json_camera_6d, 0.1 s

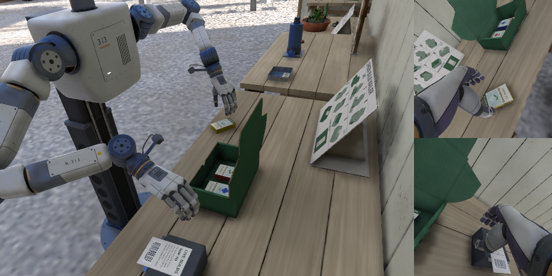R -55 184 716, 40 85 33, 73 -8 -68, 46, tips 15 16 124, 21 77 125, 4 77 125, -13 78 121, -27 80 110. L 66 -129 1187, 7 82 57, -52 -46 72, 76, tips 15 -1 125, 21 -92 125, 4 -92 126, -13 -93 122, -27 -91 108. Base. Camera 688, -7 -81 -58
{"right": {"position": [-0.055, 0.184, 0.716], "rotation": [0.549, -0.517, 0.657, 0.732, -0.083, -0.676], "gripper": 0.046, "thumb": [0.015, 0.016, 0.124], "index": [0.021, 0.077, 0.125], "middle": [0.004, 0.077, 0.125], "ring": [-0.013, 0.078, 0.121], "little": [-0.027, 0.080, 0.110]}, "left": {"position": [0.066, -0.129, 1.187], "rotation": [-0.849, 0.347, -0.399, -0.525, -0.459, 0.717], "gripper": 0.076, "thumb": [0.015, -0.001, 0.125], "index": [0.021, -0.092, 0.125], "middle": [0.004, -0.092, 0.126], "ring": [-0.013, -0.093, 0.122], "little": [-0.027, -0.091, 0.108]}, "base": [0.000, 0.000, 0.000]}

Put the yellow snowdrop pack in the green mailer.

{"right": {"position": [-0.055, 0.184, 0.716], "rotation": [0.549, -0.517, 0.657, 0.732, -0.083, -0.677], "gripper": 0.046, "thumb": [0.015, 0.017, 0.124], "index": [0.021, 0.077, 0.125], "middle": [0.004, 0.077, 0.125], "ring": [-0.013, 0.078, 0.121], "little": [-0.027, 0.080, 0.110]}, "left": {"position": [0.067, -0.124, 1.191], "rotation": [-0.854, 0.347, -0.389, -0.516, -0.462, 0.721], "gripper": 0.076, "thumb": [0.015, -0.001, 0.125], "index": [0.021, -0.092, 0.125], "middle": [0.004, -0.093, 0.126], "ring": [-0.013, -0.092, 0.122], "little": [-0.027, -0.094, 0.107]}, "base": [0.000, 0.000, 0.000]}
